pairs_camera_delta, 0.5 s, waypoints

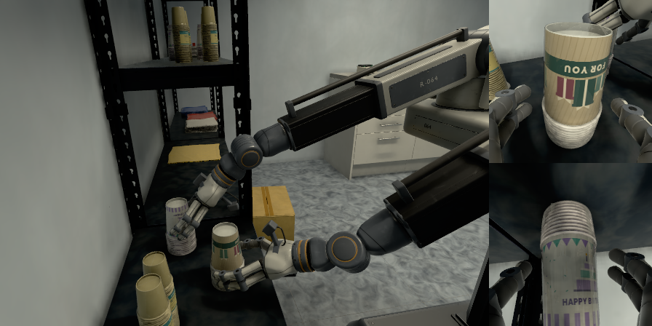R -157 146 737, -66 71 25, 3 36 -93, 91, tips 0 -55 146, 12 53 146, -12 53 146. L -25 213 626, -86 22 46, 37 -35 86, 95, tips 0 57 145, 12 -54 147, -12 -54 147. Camera 482, -3 -93 -36

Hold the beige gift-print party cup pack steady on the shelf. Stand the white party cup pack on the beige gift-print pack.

R: position x=-9 y=+8 z=+3 rotation rx=+0.0 ry=+0.0 rz=+0.1 grip=-1 thumb thumb_x=+0 thumb_y=+1 thumb_z=-1 index index_x=+0 index_y=+1 index_z=+0 middle middle_x=+0 middle_y=+1 middle_z=+0 | L: position x=-8 y=+2 z=+4 grip=+1 thumb thumb_x=+0 thumb_y=+0 thumb_z=+0 index index_x=+0 index_y=-1 index_z=+0 middle middle_x=+0 middle_y=-1 middle_z=+0
